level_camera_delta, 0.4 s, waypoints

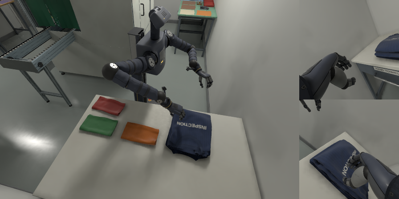R 178 814 569, 9 100 -1, 99 -9 -13, 36, tips 15 22 124, 21 72 125, 4 72 125, -12 72 122, -28 75 109. L 460 836 875, 18 82 -55, -59 54 60, 36, tips 15 -21 124, 21 -72 125, 4 -72 126, -12 -73 121, -28 -75 109. Base. Camera 1767, -1 75 66, 100 1 0

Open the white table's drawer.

R500500500500500500499t500499500i500500500m500500500r500499500l500499500 L514516447476522483501t500500500i500499500m500499499l500500500
